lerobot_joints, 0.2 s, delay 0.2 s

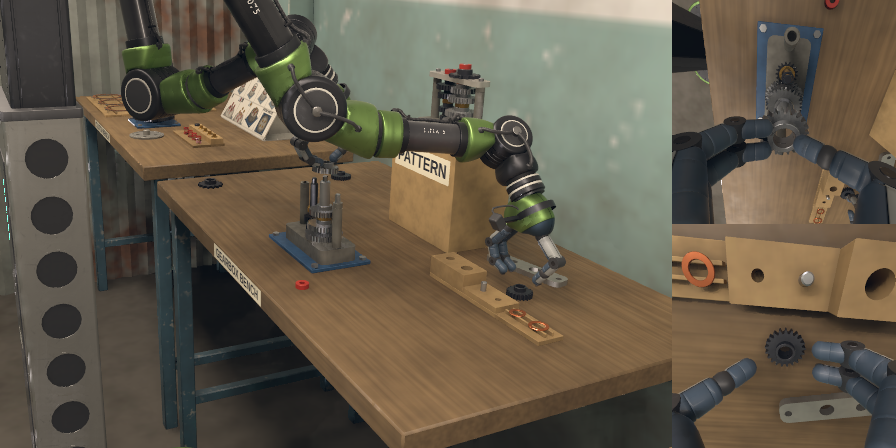R joints 13 24 62 -38 -71 -106, 604 -409 34, 0 1 -100, -18 98 1, 49, tips 0 -33 130, 12 32 131, -12 33 131. L joints -56 5 112 -32 -92 -132, 371 -104 180, 0 0 -100, 100 1 0, 18, tips 0 17 127, 12 -18 130, -12 -18 130. Torso joints 761. Base. Camera -224 -1330 529, 43 84 -32, 90 -44 3
{"right_j1.pos": 13.1, "right_j2.pos": 23.6, "right_j3.pos": 61.5, "right_j4.pos": -38.1, "right_j5.pos": -71.3, "right_j6.pos": -105.7, "right_grip.pos": 38, "right_thumb_x.pos": 0.0, "right_thumb_y.pos": -33.2, "right_thumb_z.pos": 130.0, "right_index_x.pos": 11.5, "right_index_y.pos": 32.3, "right_index_z.pos": 130.8, "right_middle_x.pos": -11.5, "right_middle_y.pos": 32.5, "right_middle_z.pos": 131.1, "left_j1.pos": -56.0, "left_j2.pos": 4.7, "left_j3.pos": 112.3, "left_j4.pos": -32.3, "left_j5.pos": -91.7, "left_j6.pos": -131.6, "left_grip.pos": 14, "left_thumb_x.pos": 0.0, "left_thumb_y.pos": 16.8, "left_thumb_z.pos": 127.5, "left_index_x.pos": 11.5, "left_index_y.pos": -17.9, "left_index_z.pos": 130.4, "left_middle_x.pos": -11.5, "left_middle_y.pos": -17.9, "left_middle_z.pos": 130.5, "t1.pos": 761.3, "forward.pos": 0.0, "left.pos": 0.0, "turn_left.pos": 0.0}

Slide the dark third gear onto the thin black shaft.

{"right_j1.pos": 13.0, "right_j2.pos": 23.6, "right_j3.pos": 60.4, "right_j4.pos": -38.9, "right_j5.pos": -70.1, "right_j6.pos": -104.4, "right_grip.pos": 38, "right_thumb_x.pos": 0.0, "right_thumb_y.pos": -33.5, "right_thumb_z.pos": 130.2, "right_index_x.pos": 11.5, "right_index_y.pos": 32.4, "right_index_z.pos": 130.7, "right_middle_x.pos": -11.5, "right_middle_y.pos": 32.6, "right_middle_z.pos": 131.1, "left_j1.pos": -58.2, "left_j2.pos": 3.8, "left_j3.pos": 112.2, "left_j4.pos": -36.5, "left_j5.pos": -90.1, "left_j6.pos": -130.3, "left_grip.pos": 2, "left_thumb_x.pos": 0.0, "left_thumb_y.pos": 8.1, "left_thumb_z.pos": 122.6, "left_index_x.pos": 11.5, "left_index_y.pos": -11.0, "left_index_z.pos": 127.0, "left_middle_x.pos": -11.5, "left_middle_y.pos": -11.8, "left_middle_z.pos": 128.2, "t1.pos": 761.3, "forward.pos": 0.0, "left.pos": 0.0, "turn_left.pos": 0.0}
